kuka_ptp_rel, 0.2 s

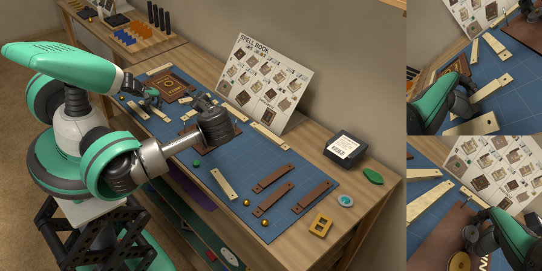R joints 109 18 -121 91 61 -54 89, 574 -11 34, 0 1 -100, 100 1 0, 39, tips 15 19 124, 24 73 125, 6 73 125, -10 43 56, -22 42 51. L joints 9 58 -15 132 30 -77 49, 434 256 26, 0 0 -100, -100 -10 0, 19, tips 15 -29 124, 23 -64 125, 6 -63 125, -10 -42 56, -22 -41 51. Torso joints 257. Base. Camera -193 -859 1081, 46 56 -70, 77 -63 0

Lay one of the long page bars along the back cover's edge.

R: GRIP(46.0)
R: SET_thumb({thumb_x 0.0, thumb_y -3.1, thumb_z -0.1})
R: SET_index({index_x 0.0, index_y 2.8, index_z 0.0})
R: SET_middle({middle_x 0.0, middle_y 2.9, middle_z -0.1})
L: GRIP(4.1)
